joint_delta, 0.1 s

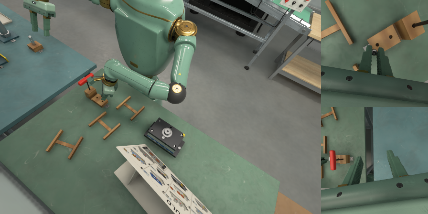R joints 102 64 -65 123 -132 116 9, 465 -273 311, 46 8 -88, 18 -98 0, 51. L joints 81 29 -86 113 -145 92 15, 454 36 77, 24 -23 -94, -69 -73 0, 12. Torso joints 322. Base. Camera 772 482 798, -52 -20 -83, -54 83 14

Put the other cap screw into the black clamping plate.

R500500500500500501500500 L509576512564499525533488 B500500500
